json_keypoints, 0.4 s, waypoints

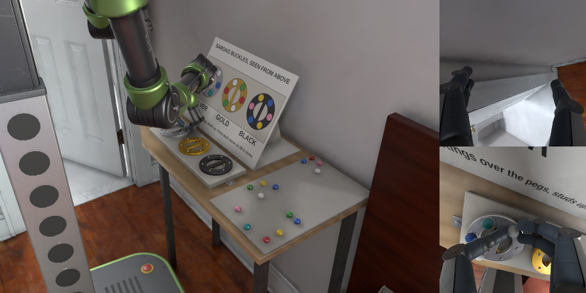R 357 170 24, 1 0 -100, 55 -84 0, 13, tips 0 -16 129, 12 15 131, -12 13 131. L 452 762 259, 41 63 -66, -16 -66 -73, 126, tips 0 75 145, 12 -74 147, -12 -74 147. Base. Camera -102 -991 749, 38 75 -54, 89 -45 -1
{"right": {"points": [356.3, 169.8, 144.3, 347.9, 183.8, 24.3, 365.9, 156.3, 24.3], "thumb": [0.0, -15.9, 128.9], "index": [11.5, 14.9, 130.6], "middle": [-11.5, 13.4, 130.9]}, "left": {"points": [401.9, 686.6, 338.4, 439.8, 713.2, 205.8, 463.5, 810.1, 312.4], "thumb": [0.0, 75.2, 145.4], "index": [11.5, -74.1, 146.5], "middle": [-11.5, -74.1, 146.5]}, "base": [0.0, 0.0, 0.000]}

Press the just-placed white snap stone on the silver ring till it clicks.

{"right": {"points": [358.5, 165.5, 158.6, 349.3, 180.8, 38.6, 368.9, 150.8, 38.6], "thumb": [0.0, -16.6, 129.1], "index": [11.5, 15.6, 130.5], "middle": [-11.5, 15.6, 130.8]}, "left": {"points": [401.8, 686.6, 338.4, 439.8, 713.3, 205.8, 463.4, 810.1, 312.6]}, "base": [0.1, 0.0, 0.000]}
